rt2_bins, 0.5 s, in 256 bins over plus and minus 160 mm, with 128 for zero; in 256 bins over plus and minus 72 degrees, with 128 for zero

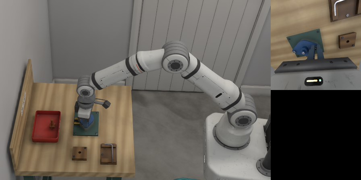R 695 42 55, 0 0 -100, 1 100 0, 8. Camera 493 1197 1427, 1 -71 -70, -99 -10 9

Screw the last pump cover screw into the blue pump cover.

0 128 128 128 128 128 30 255
